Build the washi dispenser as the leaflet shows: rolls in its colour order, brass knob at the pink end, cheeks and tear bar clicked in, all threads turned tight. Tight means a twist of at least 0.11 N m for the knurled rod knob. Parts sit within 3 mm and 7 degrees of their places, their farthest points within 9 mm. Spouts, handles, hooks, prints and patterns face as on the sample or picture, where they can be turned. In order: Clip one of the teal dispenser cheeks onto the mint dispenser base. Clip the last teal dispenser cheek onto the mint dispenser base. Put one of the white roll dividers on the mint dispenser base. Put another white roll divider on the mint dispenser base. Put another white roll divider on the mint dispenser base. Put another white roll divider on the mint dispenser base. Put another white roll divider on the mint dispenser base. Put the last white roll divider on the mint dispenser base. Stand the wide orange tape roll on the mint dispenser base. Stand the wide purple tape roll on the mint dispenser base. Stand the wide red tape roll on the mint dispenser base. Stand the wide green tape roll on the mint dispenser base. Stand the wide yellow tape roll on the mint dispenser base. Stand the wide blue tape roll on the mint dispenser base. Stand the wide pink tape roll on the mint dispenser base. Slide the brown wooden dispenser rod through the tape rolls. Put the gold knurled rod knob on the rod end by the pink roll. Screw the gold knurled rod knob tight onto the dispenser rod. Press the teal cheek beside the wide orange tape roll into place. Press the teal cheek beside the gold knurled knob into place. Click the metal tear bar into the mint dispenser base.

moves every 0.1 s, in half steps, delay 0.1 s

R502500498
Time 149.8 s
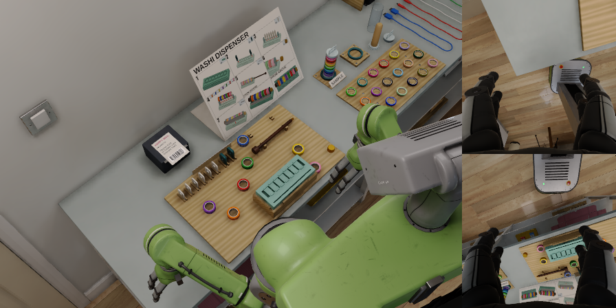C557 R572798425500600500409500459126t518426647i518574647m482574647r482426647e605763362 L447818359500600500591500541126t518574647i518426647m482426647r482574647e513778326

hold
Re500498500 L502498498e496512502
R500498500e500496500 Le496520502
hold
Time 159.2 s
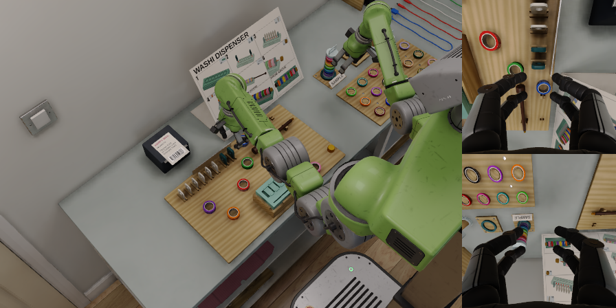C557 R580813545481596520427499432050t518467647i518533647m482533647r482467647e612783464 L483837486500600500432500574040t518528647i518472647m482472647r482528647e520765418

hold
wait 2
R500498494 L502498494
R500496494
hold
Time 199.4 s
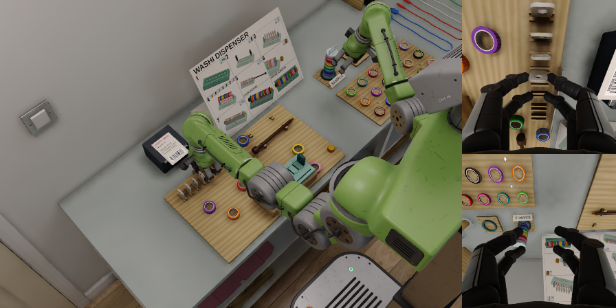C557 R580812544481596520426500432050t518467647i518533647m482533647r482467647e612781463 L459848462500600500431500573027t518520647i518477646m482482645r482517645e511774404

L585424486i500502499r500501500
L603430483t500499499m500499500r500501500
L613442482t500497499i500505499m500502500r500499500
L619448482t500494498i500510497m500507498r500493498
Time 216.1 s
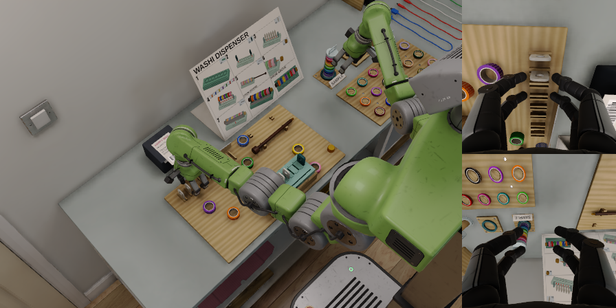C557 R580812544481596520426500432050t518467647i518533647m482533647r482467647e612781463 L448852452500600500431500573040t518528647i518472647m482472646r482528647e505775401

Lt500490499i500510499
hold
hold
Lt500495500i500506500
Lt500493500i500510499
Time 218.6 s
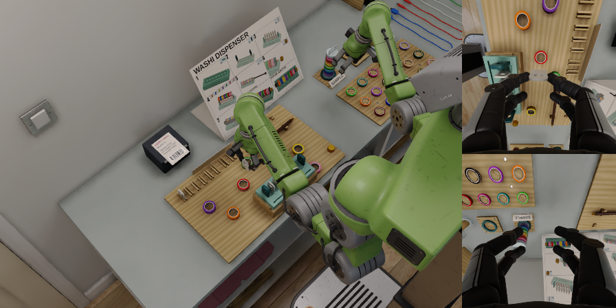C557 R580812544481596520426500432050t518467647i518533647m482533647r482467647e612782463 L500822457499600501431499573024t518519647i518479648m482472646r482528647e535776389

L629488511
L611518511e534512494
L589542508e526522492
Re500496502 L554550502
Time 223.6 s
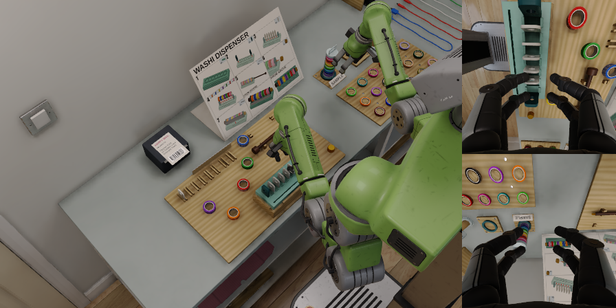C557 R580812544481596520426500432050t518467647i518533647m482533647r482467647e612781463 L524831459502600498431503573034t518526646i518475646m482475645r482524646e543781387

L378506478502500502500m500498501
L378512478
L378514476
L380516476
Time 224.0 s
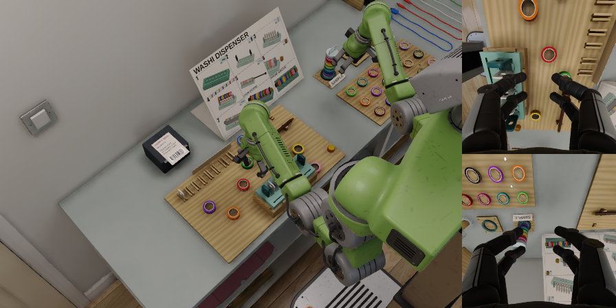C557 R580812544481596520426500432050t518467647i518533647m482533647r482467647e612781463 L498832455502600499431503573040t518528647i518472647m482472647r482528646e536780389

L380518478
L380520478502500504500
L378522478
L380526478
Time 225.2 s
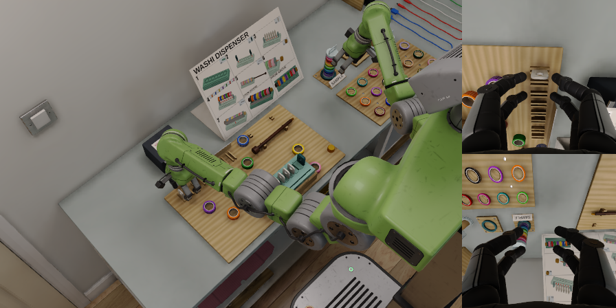C557 R580812544481596520426500432050t518467647i518533647m482533647r482467647e612781463 L442850446501600500431501573040t518528647i518472647m482472647r482528646e502773399

L502510500
hold
hold
hold
hold
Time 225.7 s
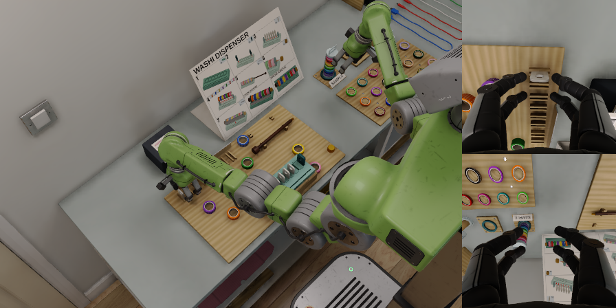C557 R580812544481596520426500432050t518467647i518533647m482533647r482467647e612781463 L442852447500600500431500573040t518528647i518472647m482472647r482528646e502774399

hold
hold
L504498500
hold
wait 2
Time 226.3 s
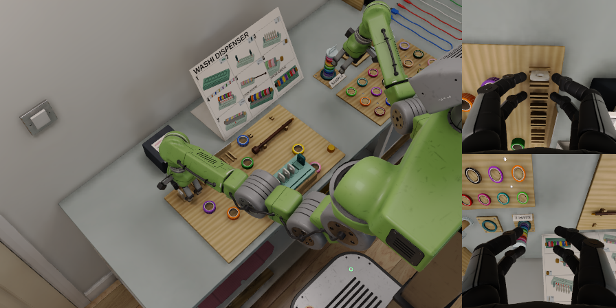C557 R580812544481596520426500432050t518467647i518533647m482533647r482467647e612781463 L443852447500600500431500573040t518528647i518472647m482472647r482528646e502774399

Lt500490500i500510500
hold
hold
Lt500495500i500507500
Lt500493499i500510498
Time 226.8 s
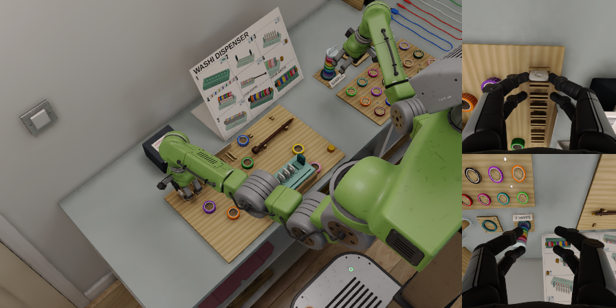C557 R580812544481596520426500432050t518467647i518533647m482533647r482467647e612781463 L443852447500600500431500573027t518521647i518478647m482472647r482528646e502774399

Lt500491498i500514497
Lt500489496i500516495
Lt500488495i500519493
Lt500486494i500519493
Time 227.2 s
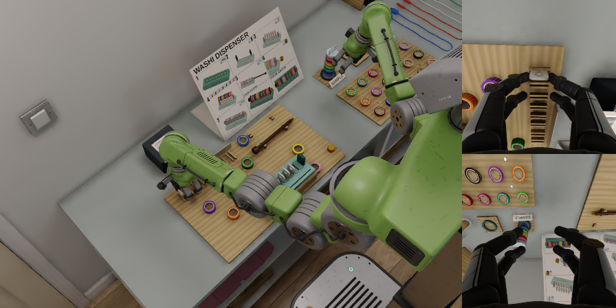C557 R580812544481596520426500432050t518467647i518533647m482533647r482467647e612781463 L443852447500600500431500573025t518520648i518479648m482472647r482528646e502774399

hold
hold
hold
L500478496500500502500t501509503i500494501
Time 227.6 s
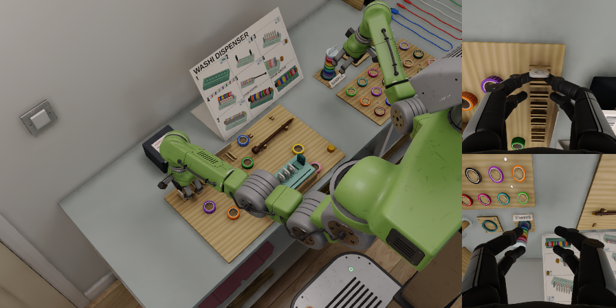C557 R580812544481596520426500432050t518467647i518533647m482533647r482467647e612781463 L444852447501600500431501573008t518511644i518487645m482472647r482528646e502774399

L510460497t501521507i500481505
L540442503t501527507i500480506
L575438509t501514503i500484503
L601436517t500495499i500501500
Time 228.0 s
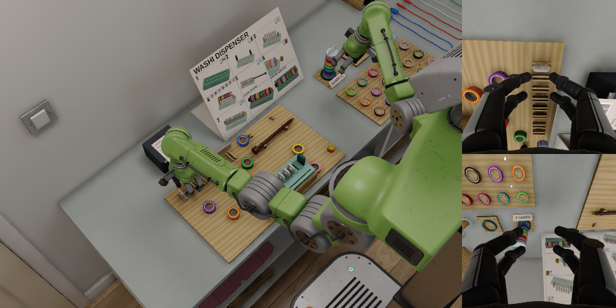C557 R579812544481596520427500432050t518467647i518533647m482533647r482467647e612781463 L446846447500600500431500573035t519528650i518477648m482472647r482528646e506775397

Re498502502 L593450516t499486497i500508498e553500490
L553474508t499488497i500510498
Lt500494498
Lt500497499i500503499
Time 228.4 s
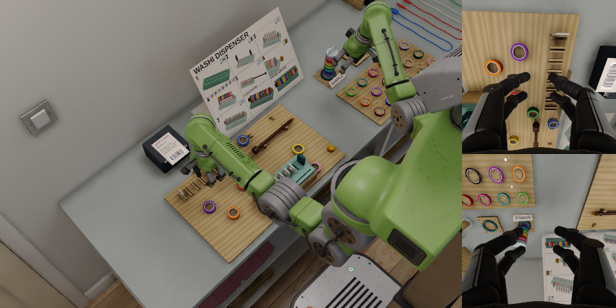C557 R580812544481596520426500432050t518467647i518533647m482533647r482467647e612782463 L463836450499600500431499573026t518521648i518479648m482472647r482528646e517776394

hold
hold
L504498498
L504498498
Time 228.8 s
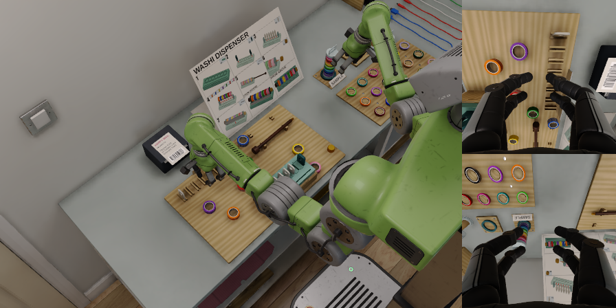C557 R579812544481596520426500432050t518467647i518533647m482533647r482467647e612782463 L462836450500600500431500573020t519518647i518482647m482472647r482528646e517776395

L494500496t500508500i500492500m500502500r500498500
L476504494t500510500i500490500m500501500r500500501
L453510489m500499500
L429520483m500499500r500501500
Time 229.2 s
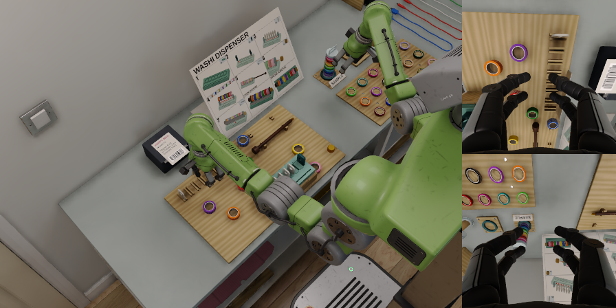C557 R580812544481596520426500432050t518467647i518533647m482533647r482467647e612782463 L461836450500600500431500573032t518525647i518476647m482473647r482527647e515776395

L419532481
L429542483
L451546487
L477542492
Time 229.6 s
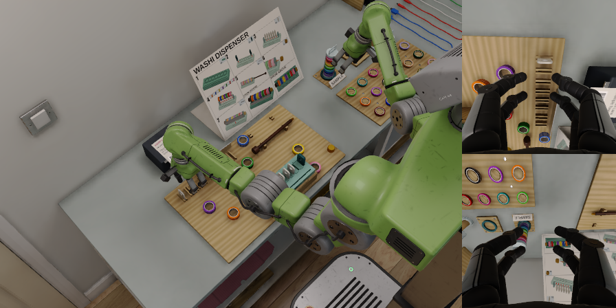C557 R580812544481596520426500432050t518467647i518533647m482533647r482467647e612782463 L446843447501600500431501573040t518528647i518472647m482472647r482528647e505772398

L494532496
L502524498
L504516498
L502508498
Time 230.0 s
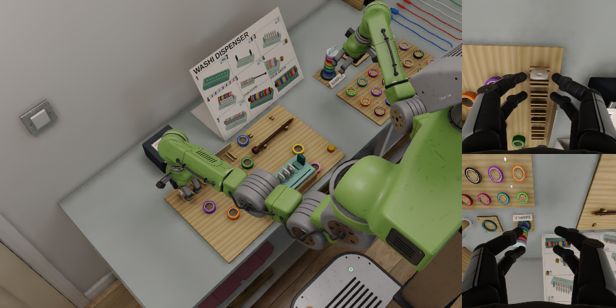C557 R580812544481596520426500432050t518467647i518533647m482533647r482467647e612782463 L442850446500600500431500573040t518528647i518472647m482472647r482528647e502773399

L500502500
hold
hold
hold
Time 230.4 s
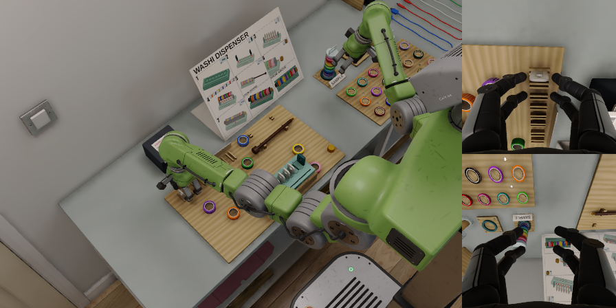C557 R580812544481596520426500432050t518467647i518533647m482533647r482467647e612782463 L442852447500600500431500573040t518528647i518472647m482472647r482528647e502773399

hold
hold
hold
L502498496
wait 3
Lt500490500i500510500
hold
hold
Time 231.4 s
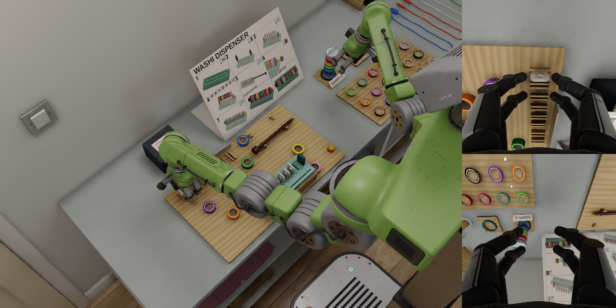C557 R580812544481596520426500432050t518467647i518533647m482533647r482467647e612782463 L443852446500600500431500573035t518525647i518474647m482472647r482528647e502774399

Lt500495499i500506499
Lt500493499i500510498
Lt500491498i500514497
Lt500489497i500517496
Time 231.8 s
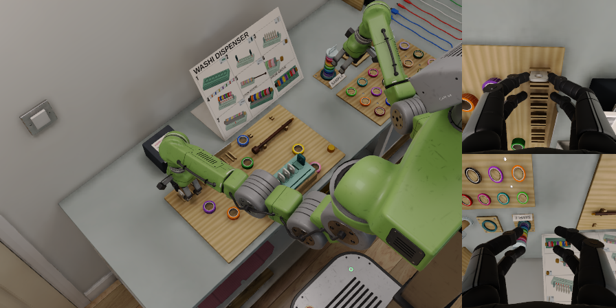C557 R580812544481596520426500432050t518467647i518533647m482533647r482467647e612782463 L442852446500600500431500573026t519520648i518478648m482472647r482528647e502774399

Lt500487496i500518495
Lt500485494i500520493
hold
hold
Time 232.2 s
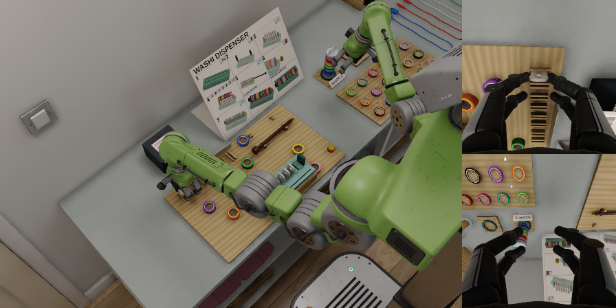C557 R580812544481596520426500432050t518467647i518533647m482533647r482467647e612782463 L443852446500600500431500573024t519519647i518479648m482472647r482528647e502774399

hold
L508482499
L518462501
L545444507
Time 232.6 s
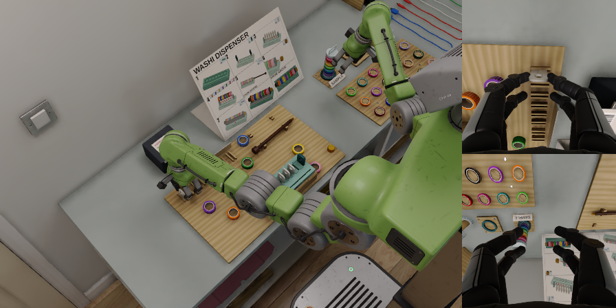C557 R580812544481596520426500432050t518467647i518533647m482533647r482467647e612782463 L443850447500600500431500573024t519519647i518479648m482472647r482528647e502774399

L575438511
L601438517
L613442518
L618446522
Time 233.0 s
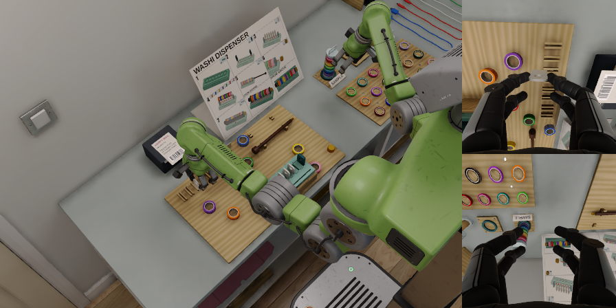C557 R580812544481596520426500432050t518467647i518533647m482533647r482467647e612782463 L459837449499600501431499573024t519519647i518479648m482472647r482528647e513776395

L620450522
L622454522
L622456522
L624460522
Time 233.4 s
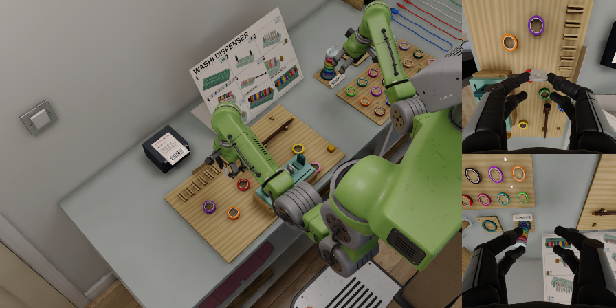C557 R580812544481596520426500432050t518467647i518533647m482533647r482467647e612782463 L484827454499600501431499573024t519519647i518479648m482472647r482528647e527777391

L626462522
L628468523
L628474523
L628486523
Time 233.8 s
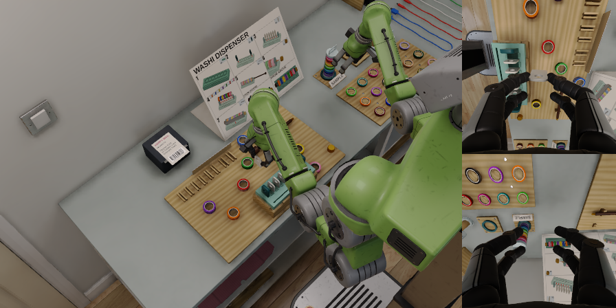C557 R580812544481596520426500432050t518467647i518533647m482533647r482467647e612782463 L509820459499600501431499573024t519519647i518479648m482472647r482528647e537776389

L624502522e536502504
L606524519e530510500
Re498500502 L581544513e522524501
L548550505
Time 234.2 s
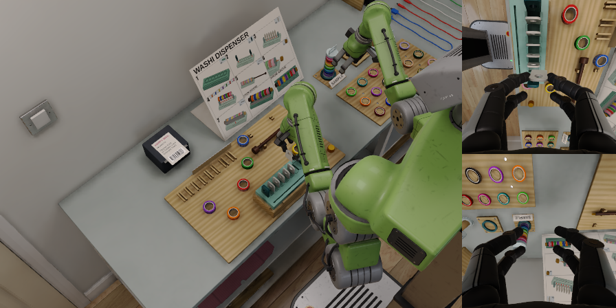C557 R580812544481596520426500432050t518467647i518533647m482533647r482467647e612782463 L533822463499600500431499573024t519519647i518479648m482472647r482528647e545777389

L522542501
L506534500
L502532498500500500500
L500528498
